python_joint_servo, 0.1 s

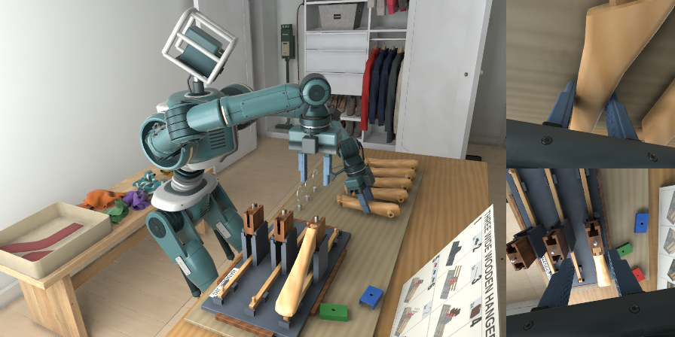R joints 121 36 -109 62 -68 101 -67, 551 -288 284, 1 1 -100, 100 3 1, 44. L joints 85 22 -96 78 68 -69 53, 604 86 27, 38 -2 -92, 14 99 4, 35. Torso joints 346. Base. Camera 837 -1083 678, -45 80 -40, 88 47 -6
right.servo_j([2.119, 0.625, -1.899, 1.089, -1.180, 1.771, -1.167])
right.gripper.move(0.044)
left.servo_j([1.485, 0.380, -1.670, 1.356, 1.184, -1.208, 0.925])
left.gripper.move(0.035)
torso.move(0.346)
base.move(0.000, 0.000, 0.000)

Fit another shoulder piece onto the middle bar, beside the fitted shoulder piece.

right.servo_j([2.126, 0.610, -1.882, 1.117, -1.166, 1.770, -1.128])
left.servo_j([1.508, 0.383, -1.657, 1.372, 1.195, -1.236, 0.917])
left.gripper.move(0.000)
